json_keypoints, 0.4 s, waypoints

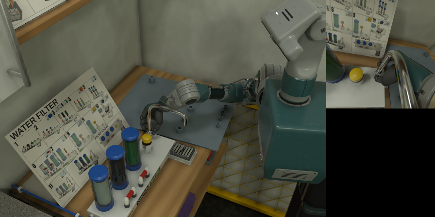R 463 -221 79, 22 31 -92, 81 -58 0, 27, tips 15 26 124, 24 68 125, 6 67 125, -10 39 64, -21 39 58. Base. Camera 277 712 962, 11 -76 -64, -99 -13 -2
{"arm": {"points": [436.3, -257.7, 189.5, 444.1, -207.0, 78.5, 482.2, -234.4, 78.6], "thumb": [15.4, 25.6, 124.5], "index": [24.0, 67.7, 125.4], "middle": [5.9, 67.4, 124.9], "ring": [-9.5, 39.1, 63.6], "little": [-21.4, 38.9, 58.2]}, "base": [0.0, 0.0, 0.000]}

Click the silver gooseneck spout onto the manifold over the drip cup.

{"arm": {"points": [435.8, -256.9, 189.9, 448.9, -210.1, 78.9, 476.3, -229.8, 79.0], "thumb": [14.5, 33.0, 124.5], "index": [24.0, 59.1, 125.5], "middle": [5.8, 61.5, 125.0], "ring": [-9.5, 40.2, 66.5], "little": [-20.6, 38.9, 59.2]}}
